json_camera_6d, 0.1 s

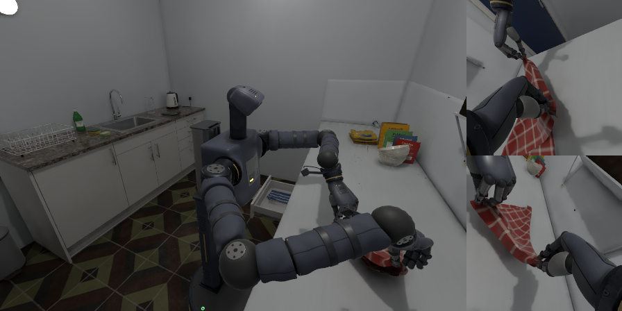R 432 271 550, 21 90 37, 81 -38 46, 0, tips 15 38 125, 22 52 126, 1 52 127, -12 47 121, -28 48 110. L 378 232 757, 9 93 36, -20 -33 92, 0, tips 11 -43 125, 22 -48 125, 2 -50 126, -13 -47 122, -28 -49 110. Base. Camera 1525, -1 -91 -41
{"right": {"position": [0.432, 0.271, 0.550], "rotation": [-0.552, -0.202, 0.809, 0.806, -0.377, 0.456], "gripper": 0.000, "thumb": [0.015, 0.038, 0.125], "index": [0.022, 0.052, 0.126], "middle": [0.001, 0.052, 0.127], "ring": [-0.012, 0.047, 0.121], "little": [-0.028, 0.048, 0.110]}, "left": {"position": [0.378, 0.232, 0.757], "rotation": [-0.975, 0.158, -0.156, -0.201, -0.332, 0.921], "gripper": 0.000, "thumb": [0.011, -0.043, 0.125], "index": [0.022, -0.048, 0.125], "middle": [0.002, -0.050, 0.126], "ring": [-0.013, -0.047, 0.122], "little": [-0.028, -0.049, 0.110]}, "base": [0.000, 0.000, 0.000]}

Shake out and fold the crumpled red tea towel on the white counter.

{"right": {"position": [0.418, 0.250, 0.555], "rotation": [-0.543, -0.195, 0.817, 0.809, -0.381, 0.447], "gripper": 0.000, "thumb": [0.019, 0.070, 0.110], "index": [0.019, 0.033, 0.118], "middle": [0.004, 0.040, 0.121], "ring": [-0.012, 0.047, 0.121], "little": [-0.028, 0.048, 0.110]}, "left": {"position": [0.383, 0.198, 0.765], "rotation": [-0.986, 0.152, -0.074, -0.122, -0.337, 0.933], "gripper": 0.000, "thumb": [0.019, -0.078, 0.106], "index": [0.019, -0.030, 0.116], "middle": [0.005, -0.039, 0.120], "ring": [-0.013, -0.047, 0.122], "little": [-0.028, -0.049, 0.109]}, "base": [0.000, 0.000, 0.001]}
